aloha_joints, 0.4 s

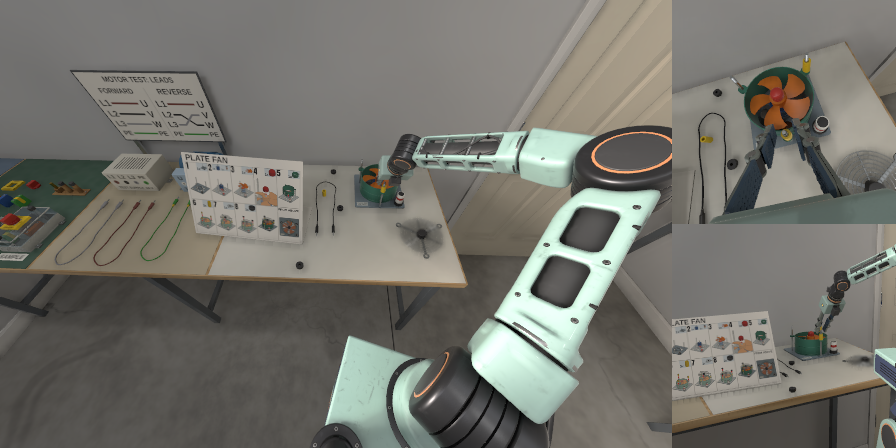R joints 29 61 66 102 -99 44 -113, 665 177 147, 55 15 -82, 26 -97 0, 30. Torso joints 442. Base. Camera -7 158 710, 59 19 -79, 30 -95 0
[0.508, 1.060, 1.160, 1.780, -1.724, 0.761, -1.971, 0.22, 0.442, 0.000, 0.000, 0.000]

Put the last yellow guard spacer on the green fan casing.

[0.453, 1.030, 1.211, 1.742, -1.648, 0.819, -2.020, 0.27, 0.442, 0.000, 0.000, 0.000]
